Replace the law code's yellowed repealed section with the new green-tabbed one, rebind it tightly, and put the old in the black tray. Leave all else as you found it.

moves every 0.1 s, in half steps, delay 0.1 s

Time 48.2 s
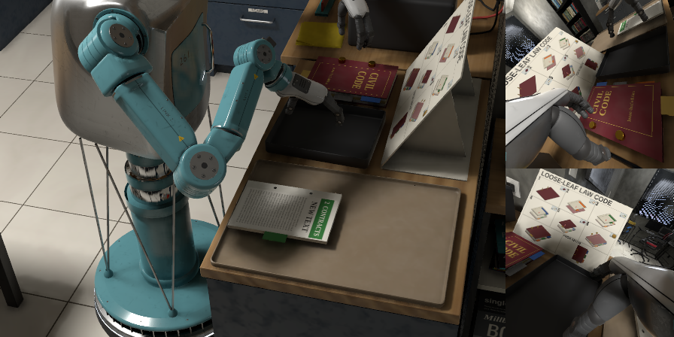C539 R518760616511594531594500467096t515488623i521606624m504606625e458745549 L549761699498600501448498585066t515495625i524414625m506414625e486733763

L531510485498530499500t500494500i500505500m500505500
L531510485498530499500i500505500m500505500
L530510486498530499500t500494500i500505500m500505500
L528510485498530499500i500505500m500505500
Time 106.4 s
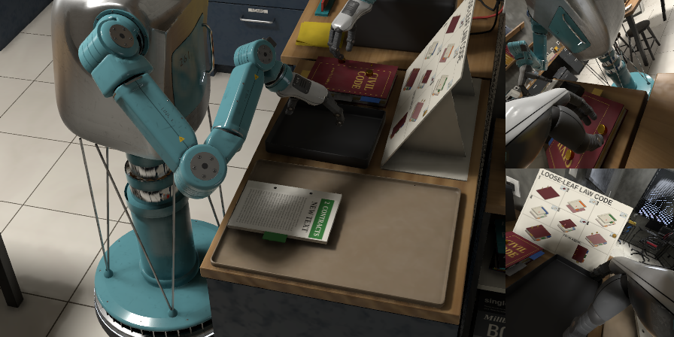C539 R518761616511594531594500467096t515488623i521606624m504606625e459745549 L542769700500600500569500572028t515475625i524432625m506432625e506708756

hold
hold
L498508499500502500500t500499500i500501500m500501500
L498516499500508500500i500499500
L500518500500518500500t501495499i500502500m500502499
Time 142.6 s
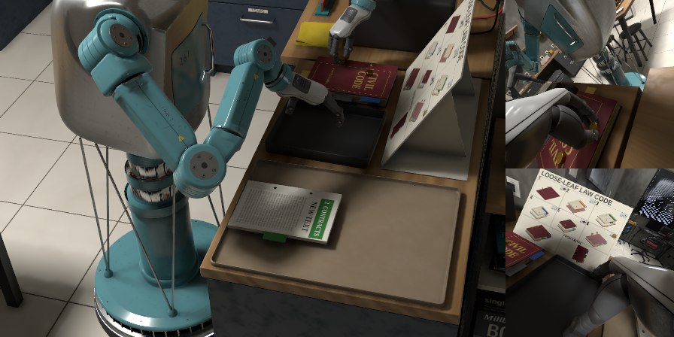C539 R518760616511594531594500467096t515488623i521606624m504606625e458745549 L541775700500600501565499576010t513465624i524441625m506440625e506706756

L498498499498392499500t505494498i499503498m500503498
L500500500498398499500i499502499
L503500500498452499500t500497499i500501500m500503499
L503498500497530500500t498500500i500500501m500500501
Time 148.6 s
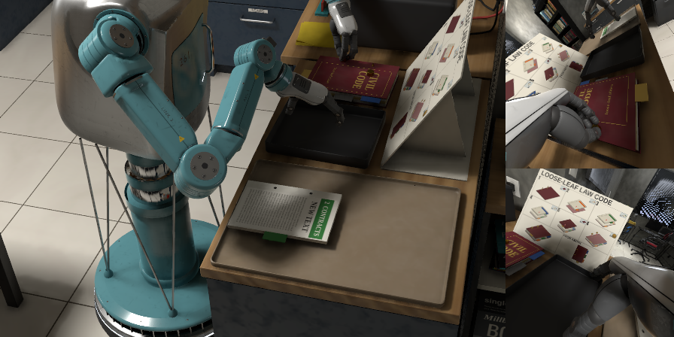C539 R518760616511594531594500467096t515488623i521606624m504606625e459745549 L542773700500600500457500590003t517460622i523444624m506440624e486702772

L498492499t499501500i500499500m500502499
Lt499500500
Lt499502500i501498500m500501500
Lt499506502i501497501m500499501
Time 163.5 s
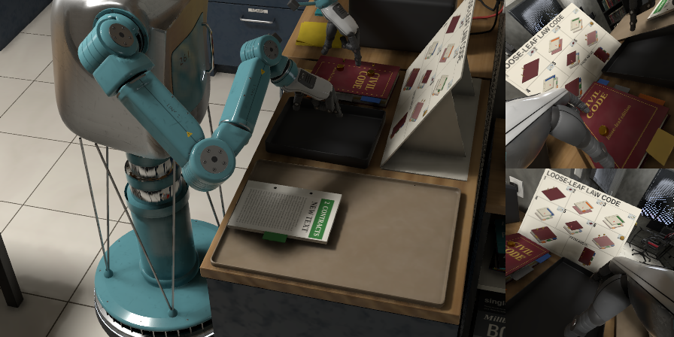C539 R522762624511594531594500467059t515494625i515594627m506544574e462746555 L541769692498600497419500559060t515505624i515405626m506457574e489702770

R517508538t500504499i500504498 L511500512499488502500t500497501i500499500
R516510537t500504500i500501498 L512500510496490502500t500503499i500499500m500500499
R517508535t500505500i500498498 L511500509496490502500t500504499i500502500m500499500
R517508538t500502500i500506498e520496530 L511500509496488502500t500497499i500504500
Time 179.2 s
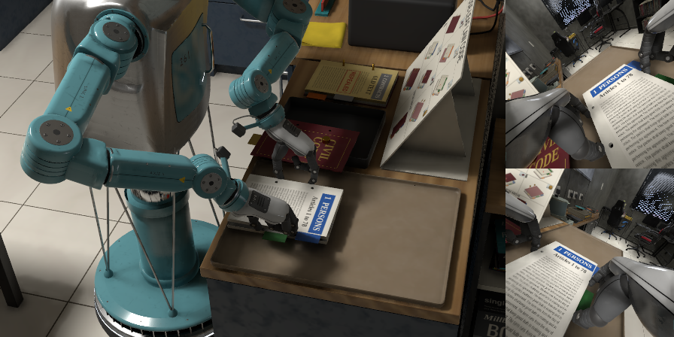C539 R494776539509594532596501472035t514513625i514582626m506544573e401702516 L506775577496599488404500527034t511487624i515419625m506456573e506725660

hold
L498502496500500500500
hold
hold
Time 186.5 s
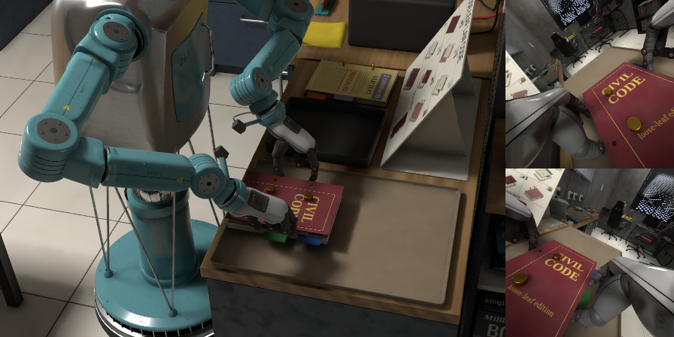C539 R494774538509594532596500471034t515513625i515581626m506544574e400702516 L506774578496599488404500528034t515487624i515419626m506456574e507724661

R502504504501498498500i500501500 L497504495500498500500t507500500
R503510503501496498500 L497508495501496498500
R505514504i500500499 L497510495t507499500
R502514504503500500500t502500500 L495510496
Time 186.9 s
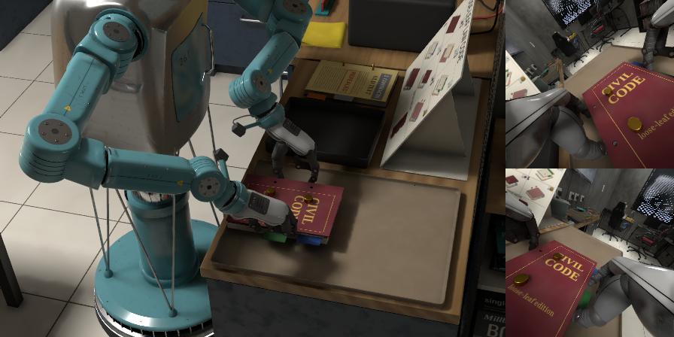C539 R494776538509594532596500473034t515513625i515582626m506544574e400702516 L506776578497599489404500527035t515488624i515420625m506456574e506725661

R500508506t501501500m500500499 L497506497i501499500
Rt501501500 Li501499501
Rt501501500
Rm500500499
R502500504t502500500 Lt506500500i500498500
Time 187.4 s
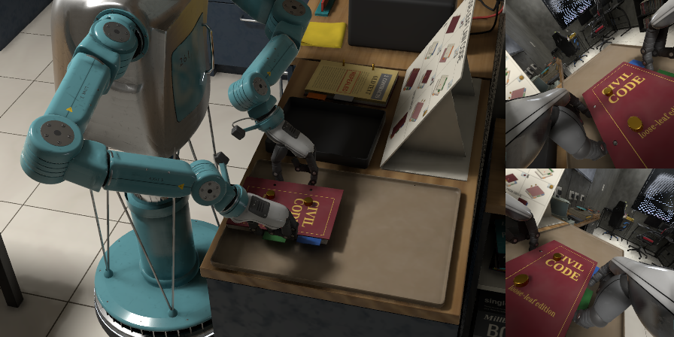C539 R494777538509594533596500473033t513514624i514582625m506544573e401703516 L506777578497599489404500527035t516488624i516419626m506456574e506726660

R502500501t502499500 L500498500
R501500496t502498500i501500500m500500501 L500498506
R498500493t502497500 L502498507t505501501
R498498493i500501500 L502498507t502501501
R498494496m500500501 L502494504
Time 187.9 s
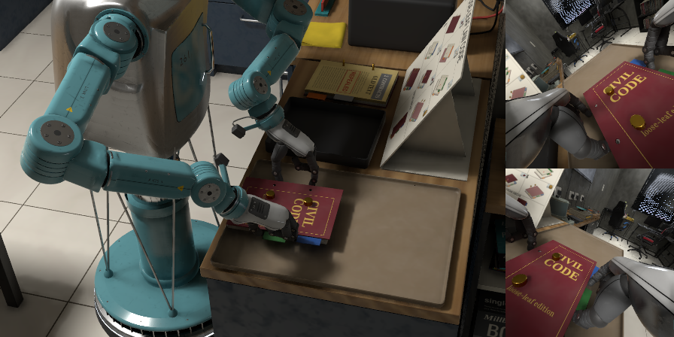C539 R494777537509594533596500473035t514513624i515582625m506544573e401702516 L506777579497599488404500527037t520488624i516417626m506456574e506726661

R500488497 L500490503t498500500
R500478497 L500480503t496500499i500501500
R500470500 L502470504t496500499
R504468514 L507470516
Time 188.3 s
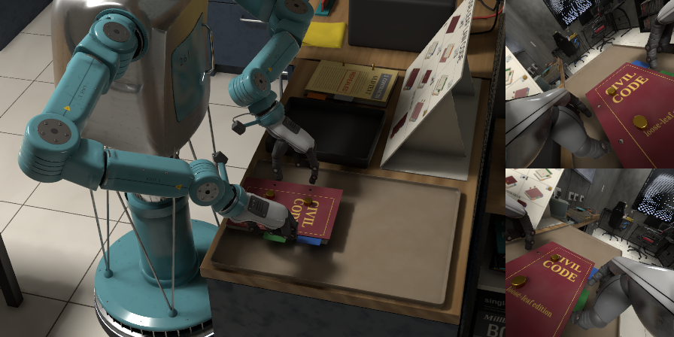C539 R494775536510594533596500473036t515511624i515582625m506543574e400702516 L506774580497599488404500527037t518489625i516417626m506456574e507725662

R511472530 L513474532t498500500e525486526
R522482561 L524482559e537490552
R530490585 L531492584e544498579
R534496599500502500500 L537498596499502502500e544500597
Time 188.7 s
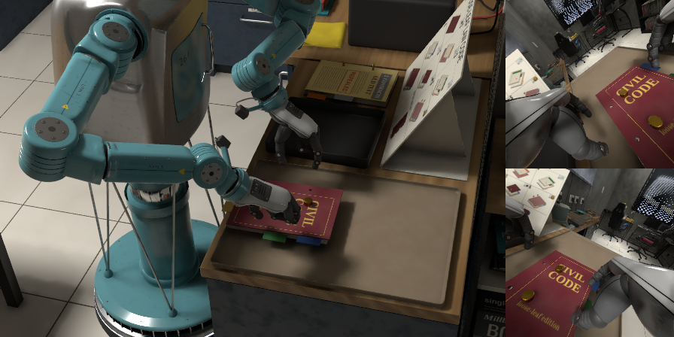C539 R496769543509594533596500473036t515511624i515582625m506543574e401702516 L509769587497599488404501527037t515489624i516418626m506456574e512723668

R536498603 L537500602e539500603
R537500605500502500500 L539500603502502501500e530498607
R537500605500504500500e596540510 L539500603502502501500e522494610
R537500605e602540518 L539500603502502501500t500499500e515490612
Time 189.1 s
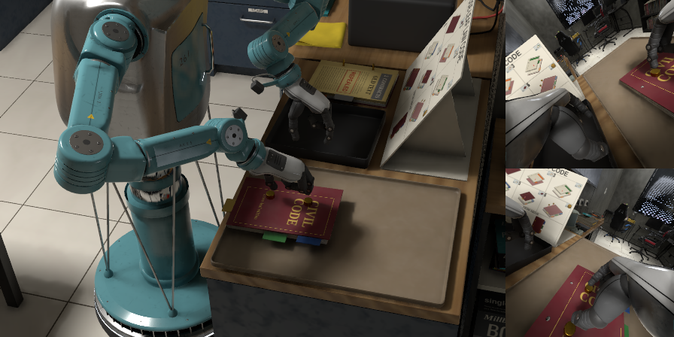C539 R504768565510594533596500472036t515511624i515582625m506544574e416709515 L517768608497599487404500528037t515489624i516418626m506456574e521723690

R535500605e606542529 L539502603502502501500e506488614
R535502605499502502500e607544540 L539502603500504500500e496486617
R536500603e608542552 L539500603e485482618
R537500605500502500500e605538562 L539500603e476480616
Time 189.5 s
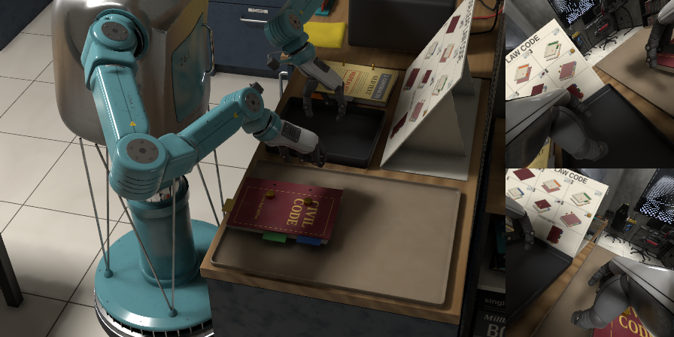C539 R512769587510594532595500470036t515511624i515582625m506544574e439718521 L526769630496599487405500530036t515488624i516418626m506456574e523720715

R537500605498502499500e600534571 L537500602502502501500e467476611
R536500603498502499500e592528580 L537500602e458474609
R535500605500502500500e584524586 L539500603500502500500e449472604
R536500606500502500500e577520591 L539502603500502500500t500499500i500501500m500500499e442470597
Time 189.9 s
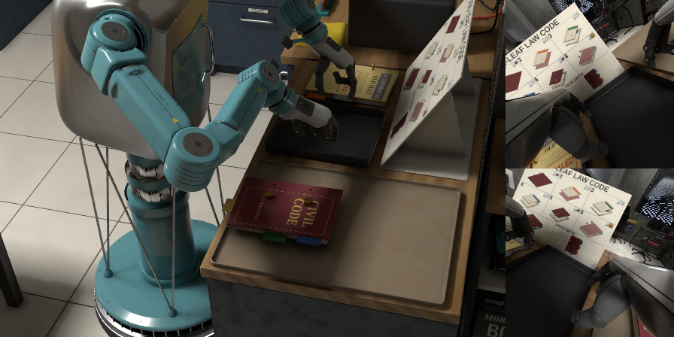C539 R520769610511594532595500468036t515511624i515582625m506544574e460725535 L534768652496599488405500531036t515488624i516418626m506456574e516715739

R537500605500502500500e569514595 L539502603500502500500m500500499
R536500603e560510600 L539500603500502500500
R536500603500504497500t500501500i500499500e551506601 L537500602500502500500m500500501
R536502601e543504601 L537502599500502500500m500500501
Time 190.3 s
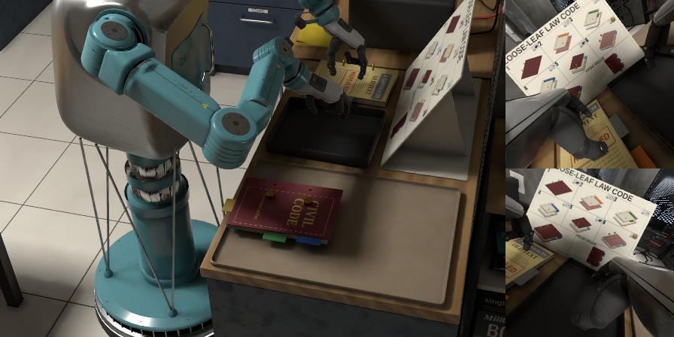C539 R528769632510594531594501467036t515511624i515582625m506544574e476729556 L543769674496599488406500533035t515488624i516419626m506456574e503709759

R534504596e533502598 L535506595500502500500
R529512584500500500500e522502586 L531512584
R523520569e512504573 L526518569
R519524552e504506558 L520522554
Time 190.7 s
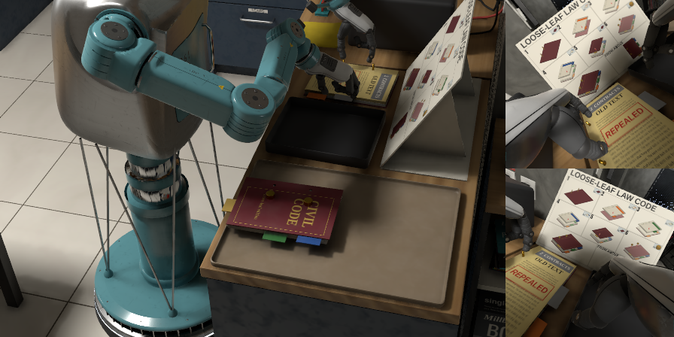C539 R536770652511594531594500465035t515512624i515582625m506544574e483729577 L551770694496599488406500534035t515487624i516419626m506456575e492705769

R513520540e501506543 L515520541
R508512522 L508512522
L502506507
hold
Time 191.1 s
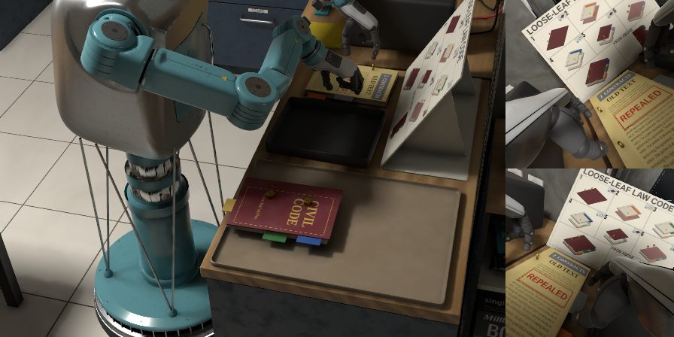C539 R539774661511594531594500465035t515512624i515582625m506544574e484730586 L554774703496599488406500534035t515487624i516419626m506456575e488704771

hold
R498512499 L497512497
R497524497 L495524496
R497530497 L495530496
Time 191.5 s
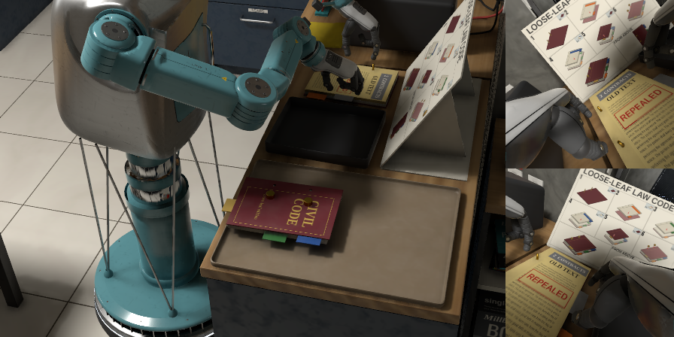C539 R539775661512594531594500465035t515512624i515582625m506544574e484730586 L554775703496599488406500534035t515487624i516419626m506456575e489704770

R500528500 L497528497
R502520507 L498520493
R502510510 L496510489
R504502511 L496504489
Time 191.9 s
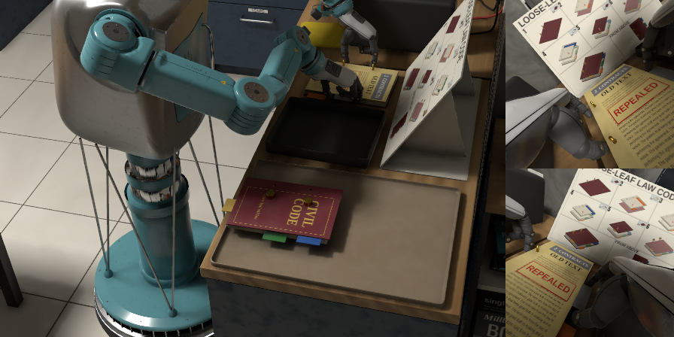C539 R539780662512594531594500465035t515512624i515582625m506544574e482733587 L553780702496599488406500534035t515487624i516419626m506456575e490706769

R505500509 L495500488
R502500507
R502498504 Li500501500
R500494503t503500501i501501501 L498494493t503500500
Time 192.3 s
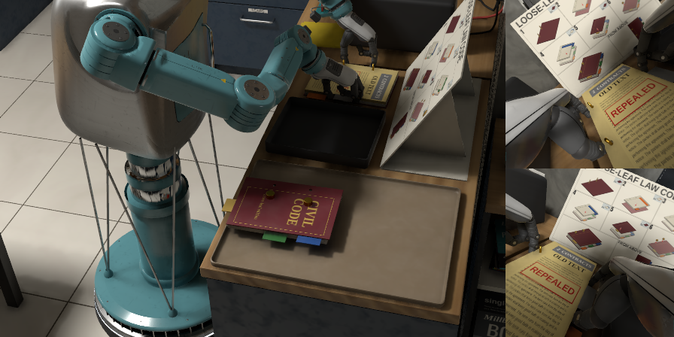C539 R539781663512594531594500465035t513512624i514581625m506544574e482733589 L553781700496599488406500534035t513487624i514419625m506456575e491706769

R500486503 L498488493t504500500i501501500
R500480503t503500500 L498480493
R500474503t504500500 L498476493t505500500
R499470504e508482499 L498470493i502501500
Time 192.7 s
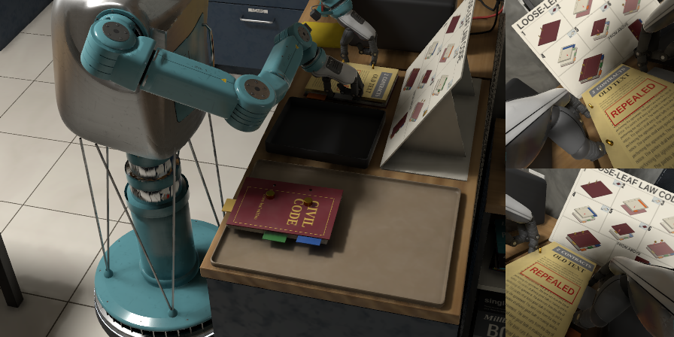C539 R539779663512595531594500465035t513512625i515582626m506544574e483732589 L553779700496599488406500534034t513487624i514419625m506456575e490706769

R499466504 L498466493t505500501
R500468503t505500500 L498466493t506500501
R500472506 L498474493i502501500
R500482506i502500500 L498484493t506500500
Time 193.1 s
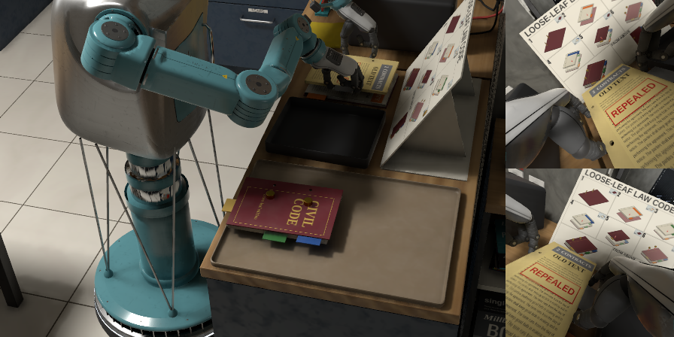C539 R539773663512595530594500465035t513512624i515582626m506544574e484729588 L553773700496599488406500534035t514487625i515419625m506456575e489704770

Rt506500500
L498496493
Rt507500500
R499498504 L496496492
R493498489 L491496477
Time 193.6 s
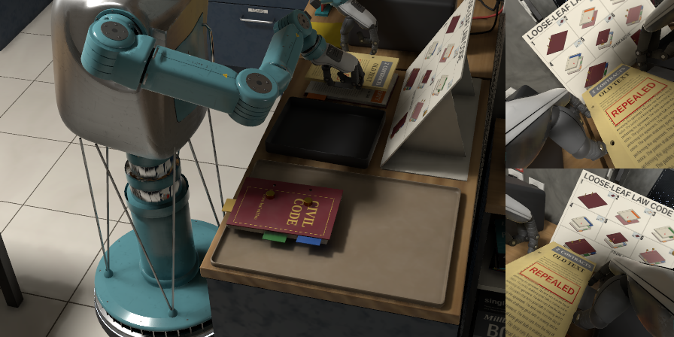C539 R539771663511595530594500465036t514512624i515582626m506544574e485729588 L553771700496599488406500534035t515488625i515419625m506456575e489704770

R488498471t507500500 L486498457
R478496448t507500500i501500499 L477500434
R473498430e488502424 L470498417
R469498422e483500415 L466498406t506499499
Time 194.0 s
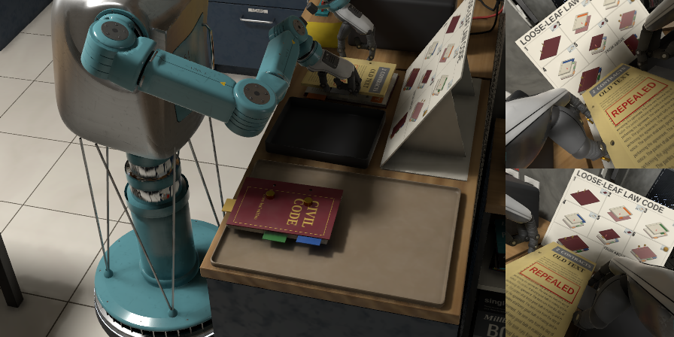C539 R536771654512595530594500465036t514512624i516582625m506544574e483730580 L549771692496599488406500534035t515488625i515419625m506456575e492705768

R469498419t507500500e476500414 L466498404
R467498418t507500501i500499501e467500415 L466498404
R467498418e463498417 L465498405t506499500
R467498418t507500501e459496418 L463498404e558522431
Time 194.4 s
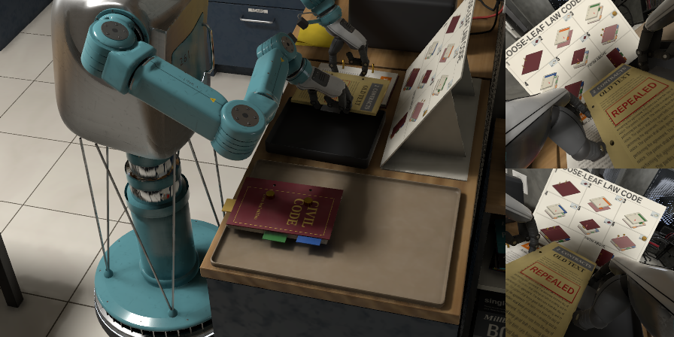C539 R529771635512594531594500465036t515512624i515582625m506544574e478730562 L543771673496599488406500534035t515488624i516419625m506456575e502710759

R469500419e454494422 L466498404e556522424
R469498422i501500500e450490426 L466498406t507499501i500501500e551524420
R471500429i501501500e449490433 L467502415e542524423
R478512448 L476512435t507498501
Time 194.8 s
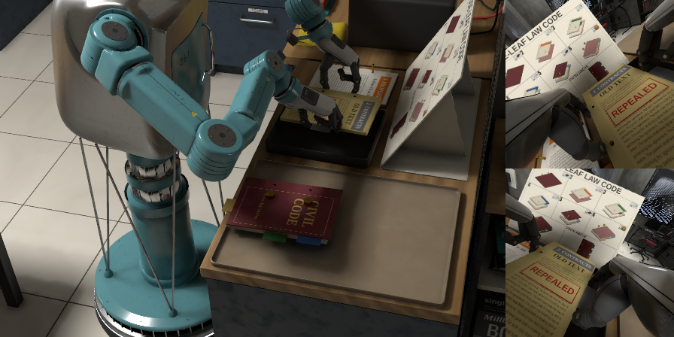C539 R522771617512595530594500465036t515512625i515581625m506544574e468728545 L536771655496599488406500534035t514488624i515420625m506456575e513715745

R488526471t508500500 L485524459i500500501
R494534492 L490534478
R499536502 L495536488
R500530506 L496530492t508498500i501500500
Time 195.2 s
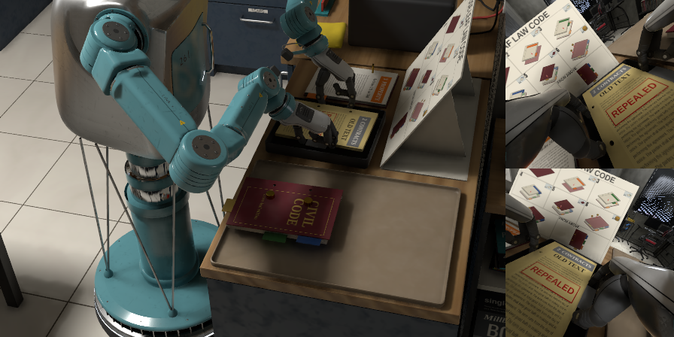C539 R519777611512595530594500465035t515512625i515582625m506544574e460729538 L533777648496599489406500534035t514487625i515419626m506456575e516720736

R499520507 L498520493i501499500
R499510507 L497510495t508499500
Rt507500499 Li500500499
Lt503499500
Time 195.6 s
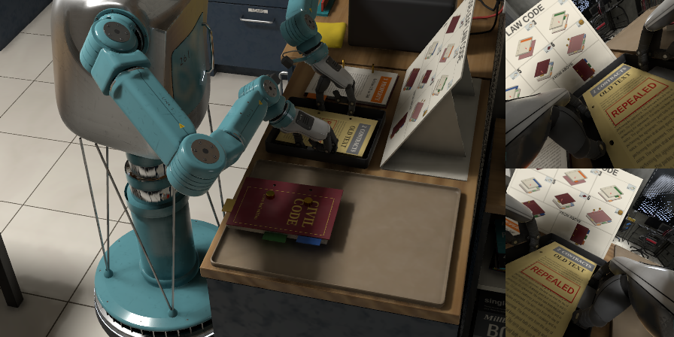C539 R519781611511595530594500465035t515512625i515582625m506544574e459732538 L533781648496599488406500534034t514487625i515418626m506456575e516723735

Lt501499500m500500499
Rt507498500i501501500
R499498502 L498498499
R498498496t506498500i501502500 L500498503t503501500
R498498493i500502500 L500498506t503502500i501500500m500500501
